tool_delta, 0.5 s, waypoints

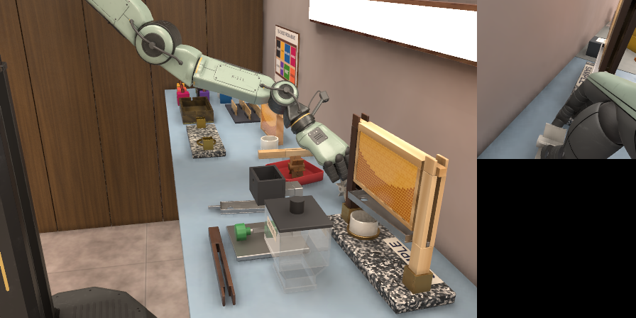R 271 474 1046, 45 88 12, 33 -4 -94, 13, tips 20 34 148, 21 78 150, 8 54 77, -14 52 69. Camera 1348, 0 37 93, 100 1 0

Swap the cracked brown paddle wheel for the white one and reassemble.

R488500441499500502487t501509498i501490498m500500500r500500499
